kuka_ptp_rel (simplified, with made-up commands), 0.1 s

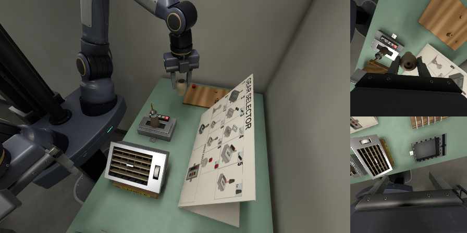R joints -14 4 -1 100 -20 81 17, 380 -219 284, 0 0 -100, 0 -100 0, 110. L joints -14 13 -14 100 -18 68 135, 425 264 217, 0 0 -100, 78 63 0, 44. Torso joints 539. Base. Camera 632 -181 592, -31 58 -75, 89 45 -2

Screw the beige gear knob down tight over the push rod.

L: PTP_REL {A1 -2.63, A2 -1.31, A3 1.38, A4 2.00, A5 -0.28, A6 0.63, A7 4.06}
L: GRIP(34.4)
